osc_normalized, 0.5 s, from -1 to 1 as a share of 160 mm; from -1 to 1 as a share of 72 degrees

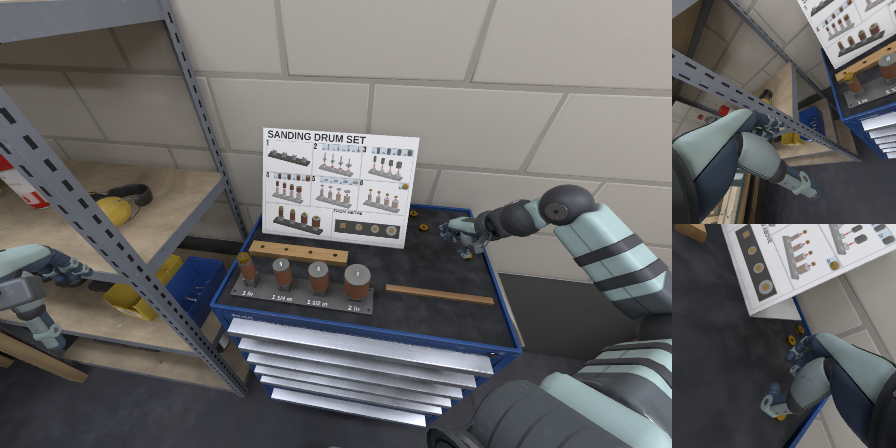R 416 -485 53, -1 0 -100, 100 -2 -1, 22, tips 14 15 91, 14 64 92, 5 36 62, -9 34 55. L 398 197 273, 1 -1 -100, -100 0 -1, 81, tips 13 10 103, 18 -89 104, 3 -89 105, -11 -90 102. Base. Camera 129 -34 549, 67 -29 -68, -39 -92 0

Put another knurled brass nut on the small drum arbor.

[-0.084, -0.334, -0.176, 0.005, 0.000, -0.008, 0.44, 0.000, 0.000, 0.000, 0.000, 0.000, 0.000, 0.000, 0.000, 0.000, 0.000, 0.000, 0.000, 0.000, 0.000, 0.000, 0.000, 0.000, 0.000, -1.00, 0.000, 0.000, 0.000, 0.000, 0.000, 0.000, 0.000, 0.000, 0.000, 0.000, 0.000, 0.000, 0.000, 0.000, 0.000]
